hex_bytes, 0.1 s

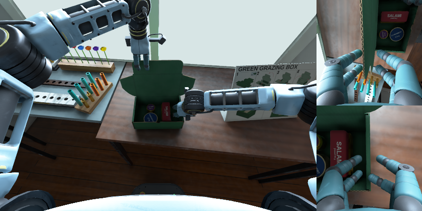R 124 547 357, 0 92 40, 100 -1 1, 27, tips 18 -22 131, 19 21 131, -19 5 118, -19 -23 131. L -65 334 466, 0 99 17, 1 17 -99, 28, tips 19 22 131, 19 -22 131, -19 -22 131, -19 22 131. Base. Head 0 54. Camera 634, 0 81 59, 100 0 0

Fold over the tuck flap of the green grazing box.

8107FA8157FD7F67FFC0E8008008008008008008008247FA8008008007F97E68157FA8037FFC04800800800800800800800800800800800800800800800800800
